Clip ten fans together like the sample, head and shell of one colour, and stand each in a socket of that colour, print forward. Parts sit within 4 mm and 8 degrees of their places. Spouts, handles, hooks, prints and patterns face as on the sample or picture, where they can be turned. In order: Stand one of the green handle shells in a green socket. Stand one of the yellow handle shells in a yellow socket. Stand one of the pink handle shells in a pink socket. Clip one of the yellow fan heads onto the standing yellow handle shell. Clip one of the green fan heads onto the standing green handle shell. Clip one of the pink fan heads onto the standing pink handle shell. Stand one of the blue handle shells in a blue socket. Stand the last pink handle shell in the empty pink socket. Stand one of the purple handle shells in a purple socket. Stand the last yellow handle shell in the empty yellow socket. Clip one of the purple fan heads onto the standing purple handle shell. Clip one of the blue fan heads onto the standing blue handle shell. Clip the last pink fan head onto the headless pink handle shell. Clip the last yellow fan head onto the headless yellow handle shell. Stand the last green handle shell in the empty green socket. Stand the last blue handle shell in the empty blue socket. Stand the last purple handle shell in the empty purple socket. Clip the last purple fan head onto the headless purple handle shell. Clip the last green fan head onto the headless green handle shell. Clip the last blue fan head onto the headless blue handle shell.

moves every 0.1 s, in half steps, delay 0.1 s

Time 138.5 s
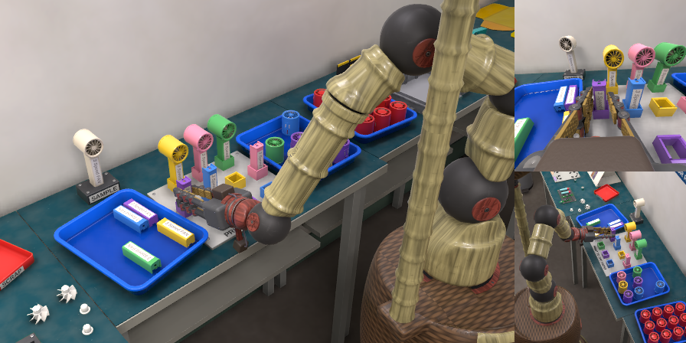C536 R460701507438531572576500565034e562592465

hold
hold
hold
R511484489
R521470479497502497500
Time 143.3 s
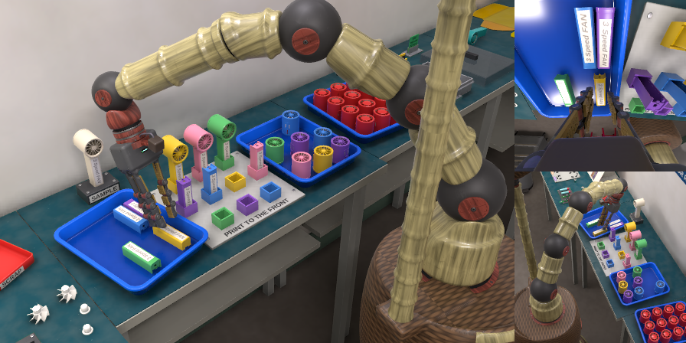C536 R447701491529592476563500578030e523596487

R501504499
R500514500
R500524500
R501528501
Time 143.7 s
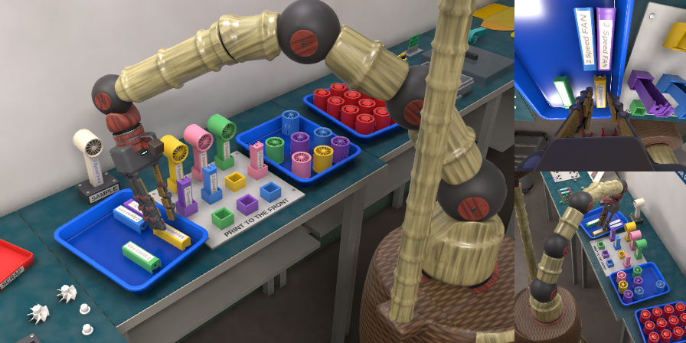C536 R447703491530592476563500578030e522597487

R503526500
R503520500
R501508499
hold
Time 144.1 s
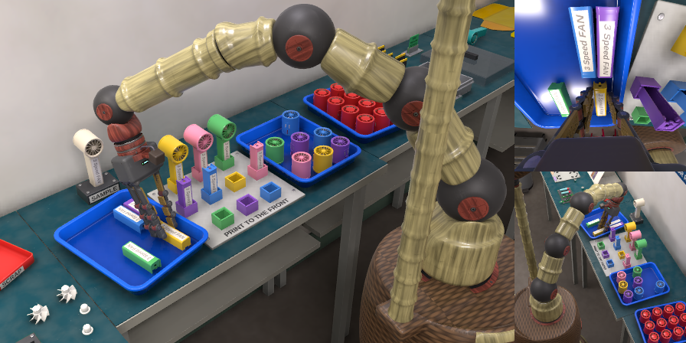C536 R447709491530592476563500578030e521599488

hold
R503496500500500500491
hold
hold
hold
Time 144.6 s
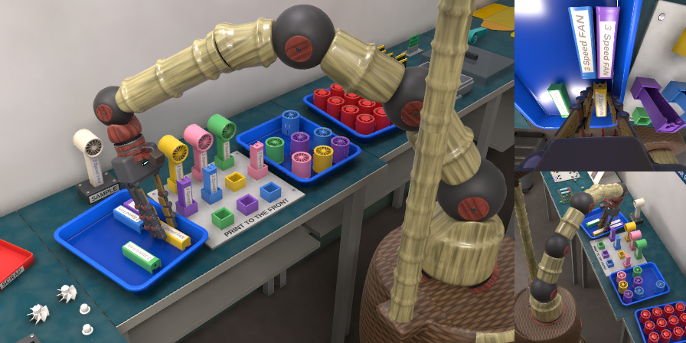C536 R447709491530592476563500578030e520599488

hold
hold
hold
R503496497500500500495
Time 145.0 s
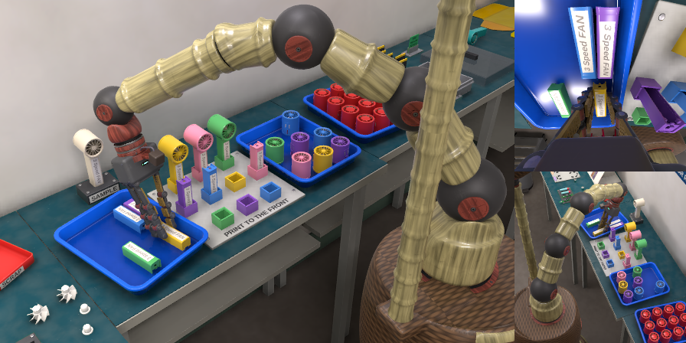C536 R447709491530592476563500578025e520599488

hold
hold
R503496500
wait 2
R503474500501500501500
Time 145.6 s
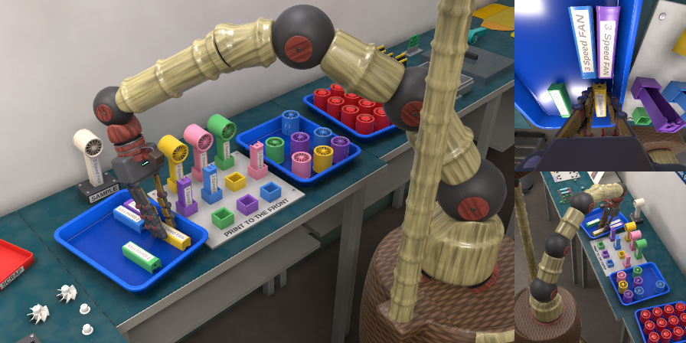C536 R447709491530592476563500578025e520599488

R503448500504500501500
R507414504520498506500
R516398510535498510500
R528396523548498517500
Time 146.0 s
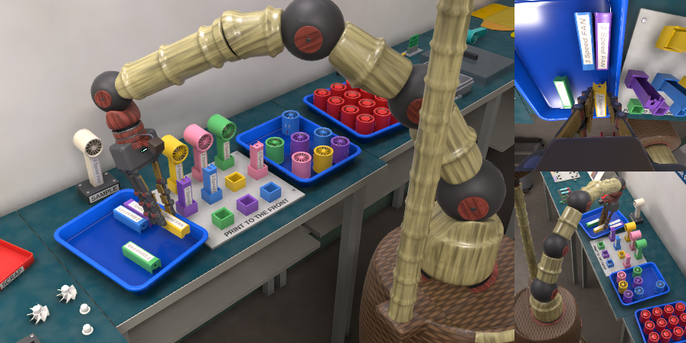C536 R447697492527595484563495578025e524594486

R542408537552498521500
R553430548552498524500
R559448554551498526500
R561464555548500529500
